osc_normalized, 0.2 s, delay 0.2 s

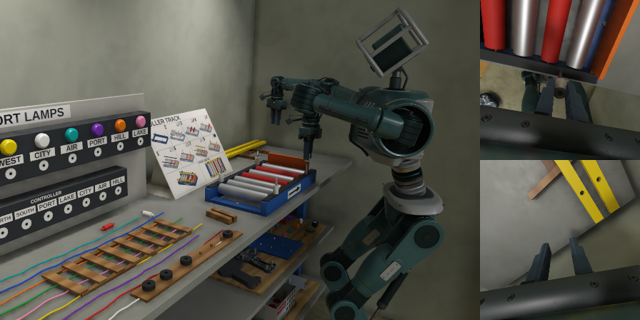R 429 -682 971, 0 0 -100, 63 -78 0, 30. L 300 -100 948, 0 1 -100, -43 -90 -1, 17. Base. Camera 449 1520 1365, 7 -96 -27, -100 -8 4

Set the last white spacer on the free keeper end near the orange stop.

[0.000, 0.000, 0.000, 0.000, 0.000, 0.000, 0.45, 0.012, 0.005, -0.036, 0.000, 0.000, 0.000, 0.87, 0.000, 0.000, 0.000]
